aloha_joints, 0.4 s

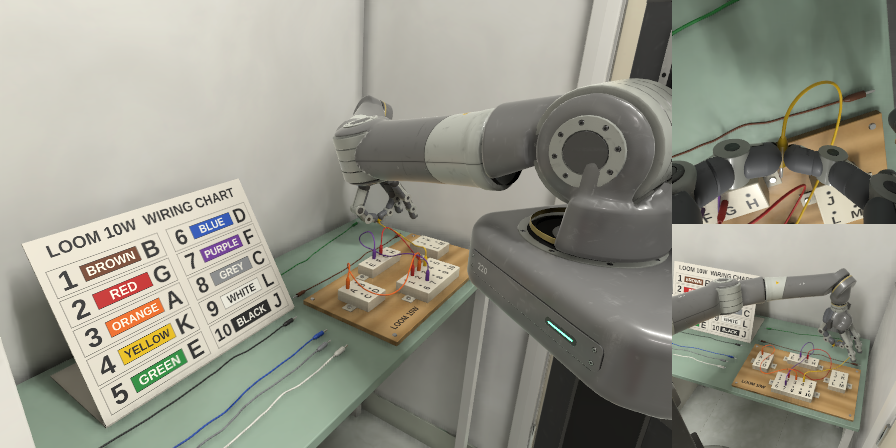R joints 64 104 -100 54 -44 -106 -98, 15 -727 85, -10 -1 -100, -96 -25 10, 1, tips 0 -14 158, 30 95 176, 0 10 161, -30 98 175. Torso joints 849. Base. Camera 464 377 562, -27 -88 -38, -96 29 1
[1.124, 1.808, -1.751, 0.943, -0.776, -1.841, -1.718, 0.01, 0.000, -0.014, 0.158, 0.030, 0.095, 0.176, 0.000, 0.010, 0.161, -0.030, 0.098, 0.175, 0.849, 0.000, 0.000, 0.000]

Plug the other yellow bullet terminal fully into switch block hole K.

[1.092, 1.770, -1.739, 0.992, -0.793, -1.836, -1.452, 0.00, 0.000, -0.007, 0.154, 0.030, 0.095, 0.176, 0.000, -0.001, 0.155, -0.030, 0.095, 0.176, 0.850, 0.000, 0.000, 0.000]
